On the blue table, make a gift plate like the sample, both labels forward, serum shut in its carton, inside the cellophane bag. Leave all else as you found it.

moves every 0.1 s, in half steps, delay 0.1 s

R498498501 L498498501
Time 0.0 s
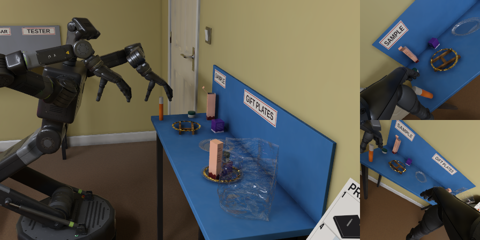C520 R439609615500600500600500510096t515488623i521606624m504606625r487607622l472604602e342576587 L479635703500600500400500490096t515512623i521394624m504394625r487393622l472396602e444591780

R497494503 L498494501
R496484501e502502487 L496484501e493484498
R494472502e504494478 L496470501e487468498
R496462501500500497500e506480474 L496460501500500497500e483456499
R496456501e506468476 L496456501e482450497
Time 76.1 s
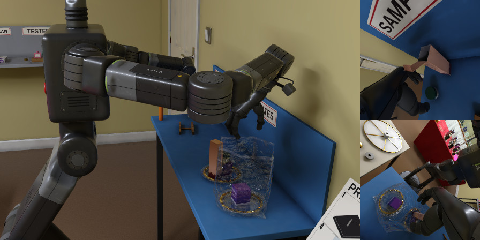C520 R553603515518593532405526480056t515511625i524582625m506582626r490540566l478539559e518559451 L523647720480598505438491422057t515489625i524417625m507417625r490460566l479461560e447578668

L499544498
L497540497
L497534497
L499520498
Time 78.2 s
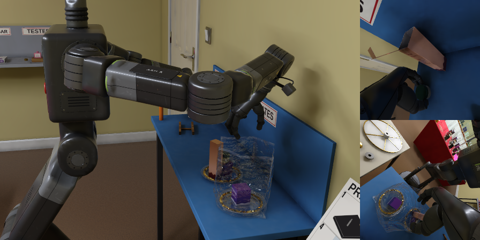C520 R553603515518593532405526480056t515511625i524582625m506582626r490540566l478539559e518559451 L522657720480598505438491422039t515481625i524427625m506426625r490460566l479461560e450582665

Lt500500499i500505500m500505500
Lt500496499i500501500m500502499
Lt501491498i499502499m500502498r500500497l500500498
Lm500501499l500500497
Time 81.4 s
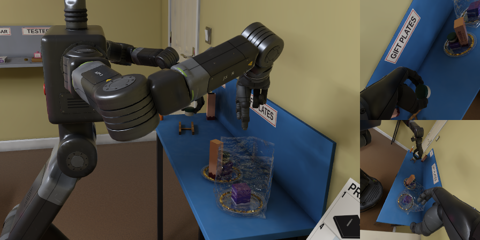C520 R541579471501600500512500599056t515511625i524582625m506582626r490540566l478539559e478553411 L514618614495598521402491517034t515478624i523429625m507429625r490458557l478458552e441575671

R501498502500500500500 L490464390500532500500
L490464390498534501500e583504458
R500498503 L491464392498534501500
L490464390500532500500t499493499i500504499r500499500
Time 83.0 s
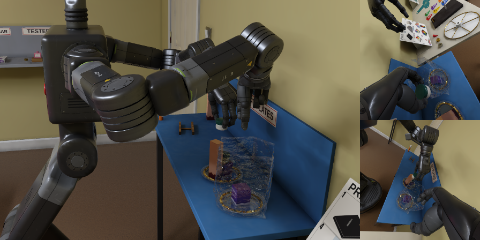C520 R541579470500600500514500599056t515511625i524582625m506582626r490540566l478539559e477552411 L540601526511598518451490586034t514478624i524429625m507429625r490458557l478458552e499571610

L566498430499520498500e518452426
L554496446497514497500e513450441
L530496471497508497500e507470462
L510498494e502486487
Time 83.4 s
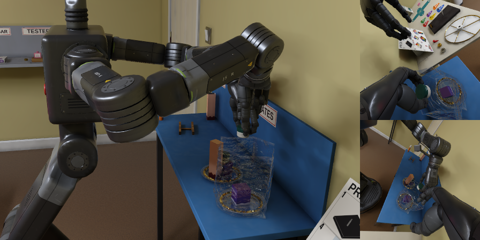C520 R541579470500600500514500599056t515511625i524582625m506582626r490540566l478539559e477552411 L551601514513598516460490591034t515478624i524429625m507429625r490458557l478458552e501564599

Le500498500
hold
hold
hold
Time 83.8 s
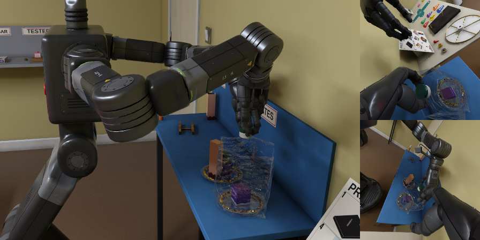C520 R541578471500600500514500599056t515511625i524582625m506582626r490540566l478539559e477552411 L552601514514598515461491592034t515478624i524429625m507429625r490458557l478458552e502562598

hold
R497498503 L498498504
hold
hold
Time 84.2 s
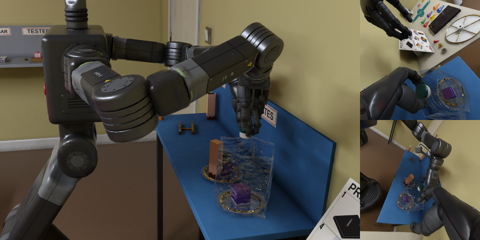C520 R541579470500600500514500599056t515511625i524582625m506582626r490540566l478539559e477552411 L552601514514598515461491592034t515478624i524429625m507429625r490458557l478458552e502562598

hold
hold
L498522504503500503500e500498494
L498546504504500505500
L500566503
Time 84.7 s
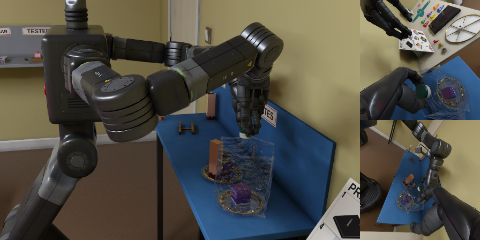C520 R541579471500600500514500599056t515511625i524582625m506582626r490540566l478539559e477552411 L552604514513598517461490591034t515478624i524429625m507429625r490458557l478458552e501563598

L498574501
L497578503
L497576503t499493499
L497578503
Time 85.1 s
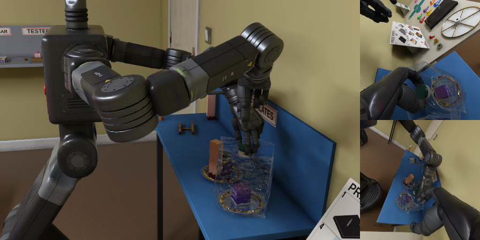C520 R541579471500600500514500599056t515511625i524582625m506582626r490540566l478539559e477552411 L552618514512598517461489591034t515478624i524429625m507429625r490458557l478458552e500570597

L498576501
L497568500e491530487
L498560501e492524488
L496544501
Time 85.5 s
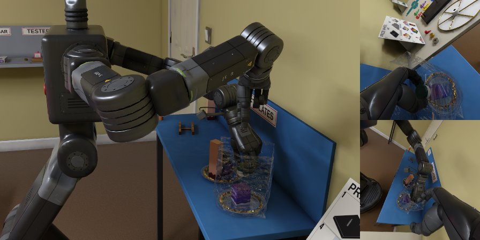C520 R541579471500600500514500599056t515511625i524582625m506582626r490540566l478539559e477552411 L552636514512598517461489591034t514478624i524429625m507429625r490458557l478458552e498579595

L497528503
L498518501
L498516501
Lt501492499i500503500
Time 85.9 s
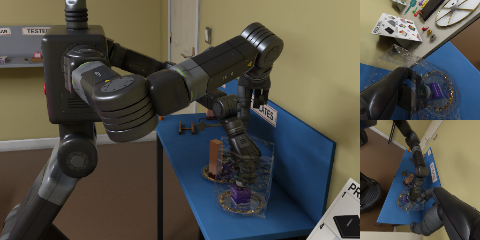C520 R541579471500600500514500599056t515511625i524582625m506582626r490540566l478539559e477552411 L552642514512598517461489591034t514478624i524429625m507429625r490458557l478458552e497581595

L497500503
hold
hold
hold
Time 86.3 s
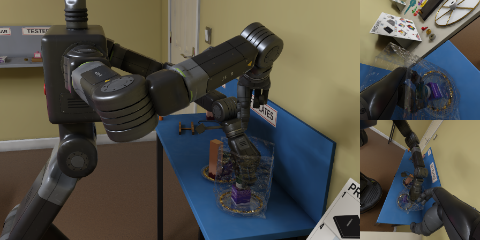C520 R541579471500600500514500599056t515511625i524582625m506582626r490540566l478539559e477552411 L552643515512598517461489591034t515478625i524429625m507429625r490458557l478458552e497582595

hold
Lt501495499i499502499m500502499
Lt500499500i500501500m500501500
Lt500501500i500499500m500499500
Lt500501500i500498500m500498500
Lt500502500i500497500m500497500
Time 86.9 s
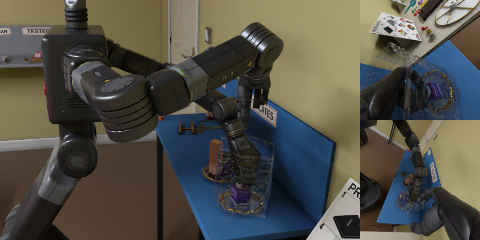C520 R541579471500600500514500599056t515511625i524582625m506582626r490540566l478539559e477552411 L552643515512598517461489591036t515479625i524429625m507429625r490458557l478458552e497582595

Lt500502500i500497500m500497500
Lt500506500i500494500m500494500r500500502l500500502
Lr500500503l500502504
Lt500503500r500500504l500501503
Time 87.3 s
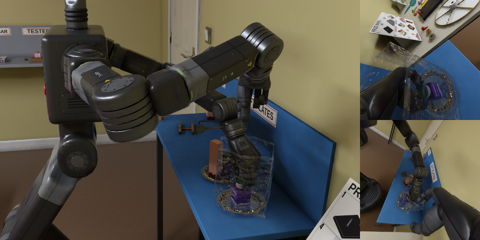C520 R541579471500600500514500599056t515511625i524582625m506582626r490540566l478539559e477552411 L552643515512598517461489591045t515483625i524424625m507423625r490458559l478458553e497582595

Lr500502506l501502503
L498492501r500502504l501501503
L498472501r500502503
L498450501r500500502l500500502
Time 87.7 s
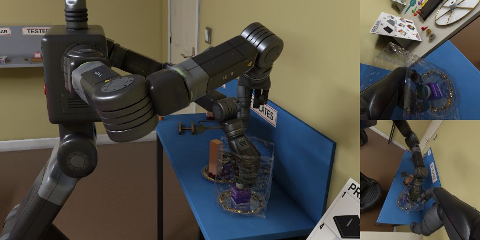C520 R541579471500600500514500599056t515511625i524582625m506582626r490540566l478539559e477552411 L552643514512598517461489591049t515485625i524421625m507421625r490459564l479461557e497582595

L498434501l500500502
L497424503
L497410503
L496404501e517430504
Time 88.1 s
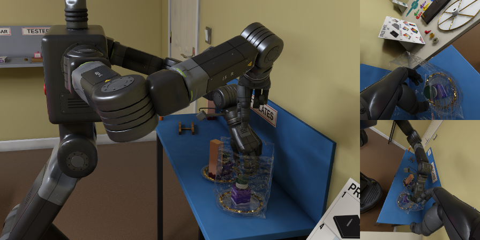C520 R541579471500600500514500599056t515511625i524582625m506582626r490540566l478539559e477552411 L552631514513598517461489591049t515485625i524421625m507421625r490460566l479461560e499577597

L498400501e517418501
L498402501e513424497
L497416503e509430495
L497434503e505444496
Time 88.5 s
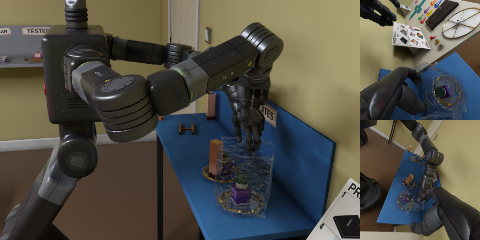C520 R541579471500600500514500599056t515511625i524582625m506582626r490540566l478539559e477552411 L552611514512598517461489591049t515485625i524421625m507421625r490459566l479461560e502562598

L497464503
L498488501500500500500
L498498501
hold
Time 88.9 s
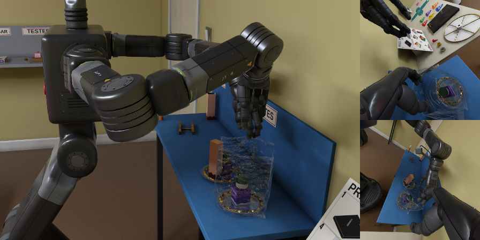C520 R541579471500600500514500599056t515511625i524582625m506582626r490540566l478539559e477552411 L552602514512598517461489591049t515485625i524421625m507421625r490459566l479461560e502555598

hold
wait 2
L495498504
hold
hold
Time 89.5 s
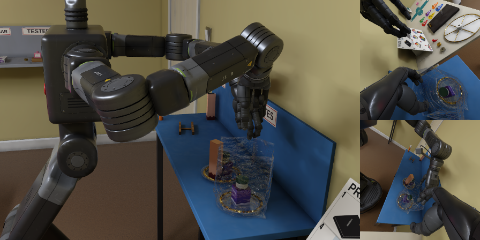C520 R541579471500600500514500599056t515511625i524582625m506582626r490540566l478539559e477552411 L552602514512598517461489591049t515485625i524421625m507421625r490459566l479461560e502555598

hold
L496490530498486501500
L495482562497472505500
L493476593494460508500
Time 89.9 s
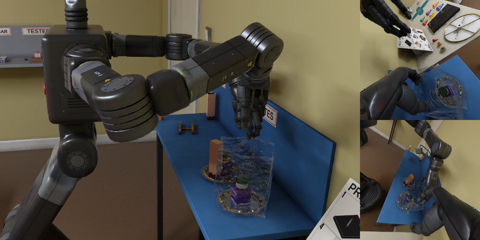C520 R541579470500600500514500599056t515511625i524582625m506582626r490540566l478539559e477552411 L552602516511598517458489590049t515485625i524421625m507421625r490459566l479461560e502554600

L492474610492452509500t500499499
L491476616491452508500e478484593
L491482616491454508500t500499500
L491488616491454508500i500501500m500501500
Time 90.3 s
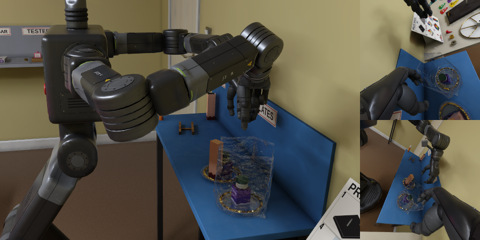C520 R541579471500600500514500599056t515511625i524582625m506582626r490540566l478539559e477552411 L550598537501599514432490573048t515484624i524421625m507421625r490459566l479461560e498552619

L492492613491456505500i499500500m500500501
L490496617491456505500i500501500m500501500
L490498617491458505500t500499500e449502581
L490498620490458504500i500501500e443498578
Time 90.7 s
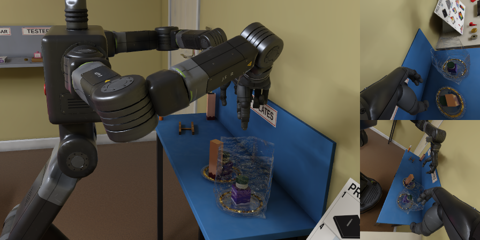C520 R541579471500600500514500599056t515511625i524582625m506582626r490540566l478539559e477553411 L548596561494600506413492548048t515484624i524422625m507422625r490459566l479461560e490553638

L490498617491458502500
L490498617491458502500
L488498618490458501500
L489498615489460499500m500501500
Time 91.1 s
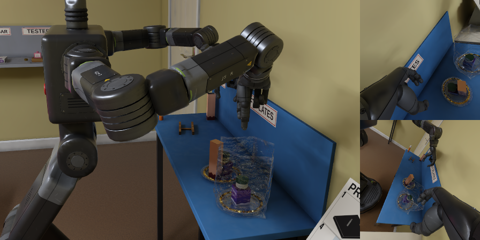C520 R541579471500600500514500599056t515511625i524582625m506582626r490540566l478539559e477552411 L546596585492600496402492520046t515483624i524422625m507422625r490459566l479461560e477553654

L488498618490458498500e429502553
L490500617492458499500e431498546
L488498618490458498500e432500540
L487500617490458498500i500501500e431506536
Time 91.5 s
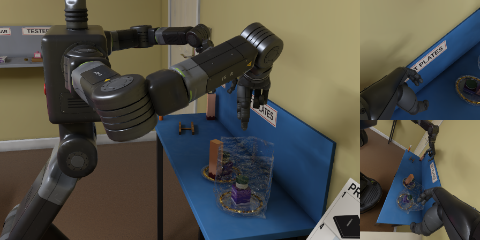C520 R541579471500600500514500599056t515511625i524582625m506582626r490540566l478539559e477552411 L544596609495599486401494490046t515483624i524423625m507423625r490459566l479461560e462554665

L487500617492458497500i500499500e434506531
L489496615492460494500t500495500i500502500m500502500r500500499l500500499e436500526
L489500615492460494500t500499500i500501500m500501500r500501500l501500500e440500523
L487498617492458494500t500496500i500502500m500502500r500500499l500500499
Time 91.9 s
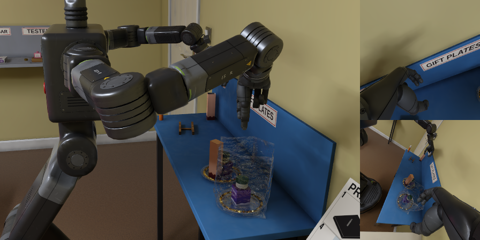C520 R541579471500600500514500599056t515511625i524582625m506582626r490540566l478539559e477552411 L542596633503598479408495462044t515482624i524423625m507424625r490459566l479461560e448555672

L487498617492458494500t500501500m500500501r500500501l500500501
L489498615493458492500
L489500615493458492500m500499500
L487502614493458492500
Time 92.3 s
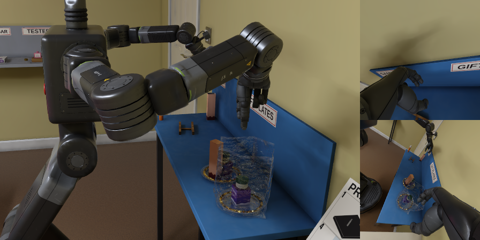C520 R541578471500600500514500599056t515511625i524582625m506582626r490540566l478539559e477552411 L540596657515596476423496436042t515481625i524424625m507424626r490460566l478461560e437556675

L488506611495456491500m500501500
L486516610496452490500m500501500
L488524608498450489500t500499500e489502502
L488536603497448487500i500501500e493504501
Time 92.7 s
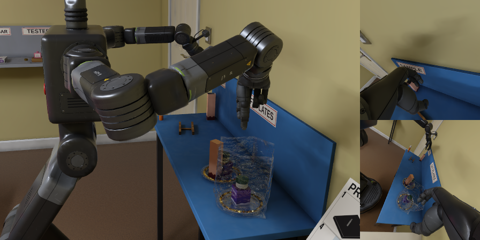C520 R541578471500600500514500599056t515511625i524582625m506582626r490540566l478539559e477552411 L537599683530593480451497413042t515482624i524424625m507425625r490460567l478461560e431557676

L490550596498446486500i500499500e504512499
L491566587500444487500i500501500e513518497
L491570579501444486500
L492562565502450487500
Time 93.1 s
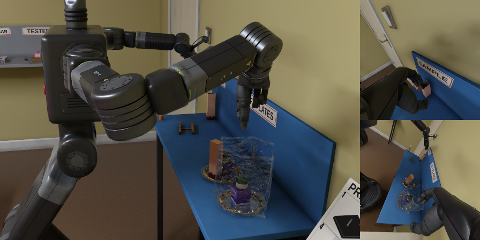C520 R541578471500600500514500599056t515511625i524582625m506582626r490540566l478539559e477552411 L536608701543590491483498402041t515481625i524424625m507425625r490460567l478461560e432559675

L495546546502462490500
L497526527500478494500
hold
hold
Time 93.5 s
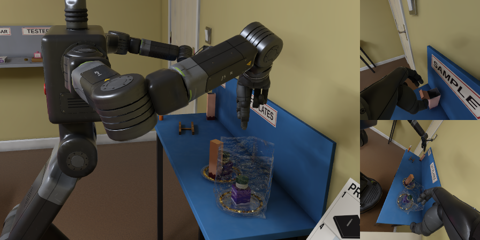C520 R541578471500600500514500599056t515511625i524582625m506582626r490540566l478539559e477552411 L535619713550587505511499401041t515481624i524426625m507425625r490460567l478461560e436563674

hold
L499498498
hold
L500500497
hold
L500498497
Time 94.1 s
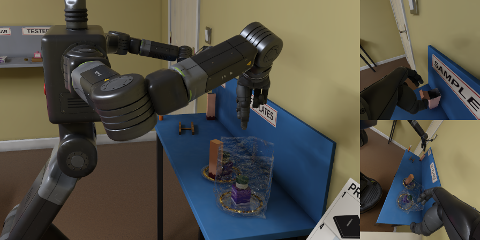C520 R541578471500600500514500599056t515511625i524582625m506582626r490540566l478539559e477552411 L535619713550587505511499401041t515481624i524426625m507425625r490460567l478461560e437563674

hold
hold
L513520502
L525540505502502499500
L530550504
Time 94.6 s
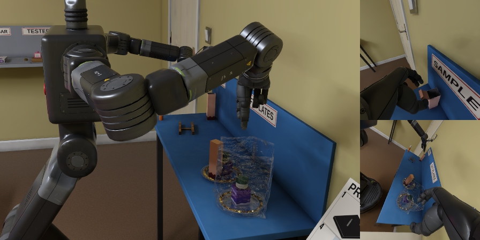C520 R541578471500600500514500599056t515511625i524582625m506582626r490540566l478539559e477552411 L537621713550587505510499401041t515481625i524426625m506425625r490460567l478461560e440565673

L527546503
L525542502
L523540502
L514524501
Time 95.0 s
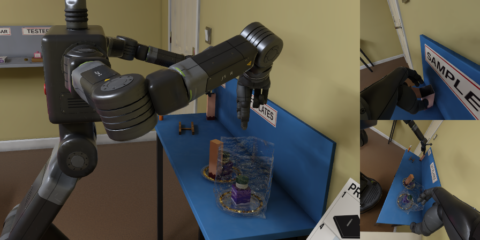C520 R541579471500600500514500599056t515511625i524582625m506582626r490540566l478539559e477552411 L542630713550586505510500400041t515481625i524426625m507425625r490460567l478461560e445568671

hold
hold
hold
hold
hold
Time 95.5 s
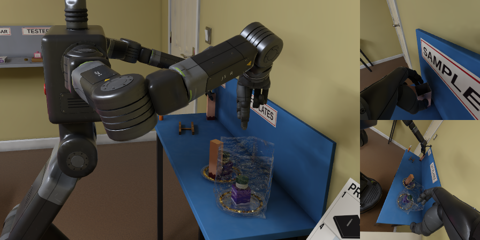C520 R541578471500600500514500599056t515511625i524582625m506582626r490540566l478539559e477552411 L544634714550586505510500400041t515481625i524426625m507425625r490460567l478461560e448570670

hold
L497496500
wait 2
L500498500
hold
Lt500495500i500504500m500505500
hold
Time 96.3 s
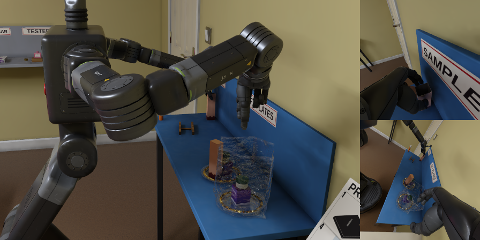C520 R541579471500600500514500599056t515511625i524582625m506582626r490540566l478539559e477552411 L544633714550586505510500400039t515480625i524426625m506426625r490460567l478461560e448570670

Lt500495500i500504500m500505500
Lt500495500i500504500m500505500
Lt500496500i500504500m500505500
Lt500495500i500504500m500505500
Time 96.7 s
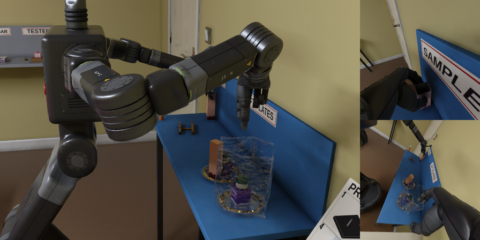C520 R541579471500600500514500599056t515511625i524582625m506582626r490540566l478539559e477552411 L544633714550586505510500400028t515474625i524431625m506432625r490460567l478461560e448570670

Lt500500499i500504500m500501500
Li500505500
Lt500495499i500501500m500503499r500500499l501500499
Lt501489498i500501499m500505498r500500497l501500497
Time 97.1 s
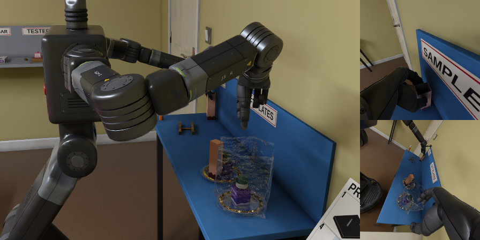C520 R541579471500600500514500599056t515511625i524582625m506582626r490540566l478539559e477552411 L544633714550586505510500400026t515475624i524435626m507434626r490460567l478461560e448570670

hold
Lt501491498i499502499r500500497
Li499503499r500500497l500500497
Lt500493499r500500497
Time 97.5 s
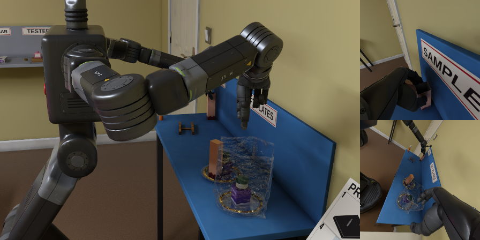C520 R541579471500600500514500599056t515511625i524582625m506582626r490540566l478539559e477552411 L544633714550586505510500400024t515473624i523433625m507434625r490460563l479461557e448570670

Lr500500497
L499494498r500500497l500499498
L499476498500502500500
L498456494500504500500
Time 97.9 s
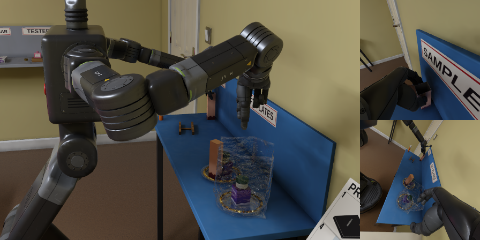C520 R541579471500600500514500599056t515511625i524582625m506582626r490540566l478539559e477552411 L544633714550586505510500400024t515473625i523434625m507434625r490460560l479460554e448570670

L496458477500516500500t500492498r500499499l500499499
L493470458500528500500e463476516
L493484446500536500500
L491492444500538500500r499499499l500500499
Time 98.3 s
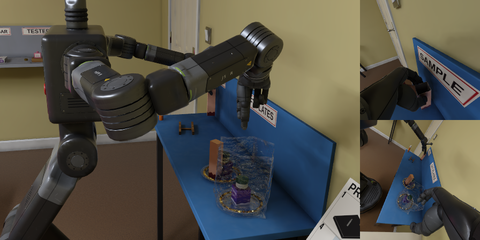C520 R541578471500600500514500599056t515511625i524582625m506582626r490540566l478539559e477552411 L543626708550586498496500400024t515473624i523434625m507434625r490459558l478459553e443566672

L492498441500538500500
L492496441500540500500
L493496440500540500500
L493496443500538500500
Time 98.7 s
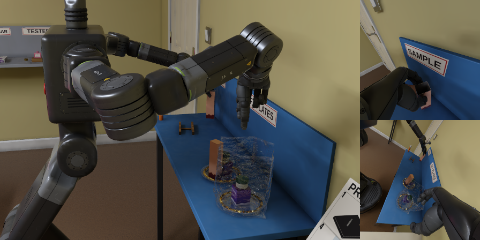C520 R541579471500600500514500599056t515511625i524582625m506582626r490540566l478539559e477552411 L542625695547587485468501405024t515473624i523434625m507434625r490458558l478459552e435564674

L494496441498538501500
L493496443498538501500
L494496441499540498500
L494496441499540498500
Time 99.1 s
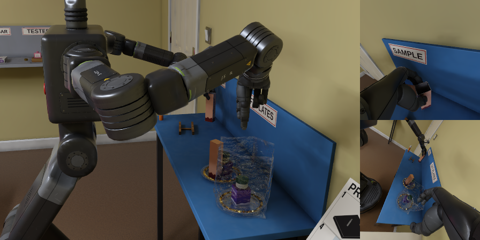C520 R541578471500600500514500599056t515511625i524582625m506582626r490540566l478539559e477552411 L541625682541587472443500418024t515473624i523434625m507434625r490458558l478459552e431563675

L496496443500538500500
L496496440500540500500
L495496439500540500500
L494496441500540500500
